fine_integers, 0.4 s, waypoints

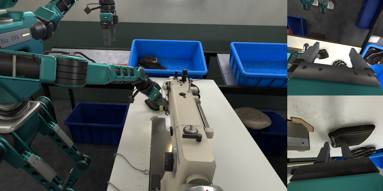R 602 147 29, 53 31 -79, -52 85 -1, 35. L 347 275 287, 0 0 -100, 0 100 0, 94. Camera 566 -612 468, -5 88 -46, 100 7 1
60221,14727,2909,-6841,24001,2147,3537,34692,27454,28721,-20,31410,6,9400

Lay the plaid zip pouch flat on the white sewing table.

59759,14181,5909,-6641,23978,2136,3937,34691,27451,28722,-20,31410,4,9400
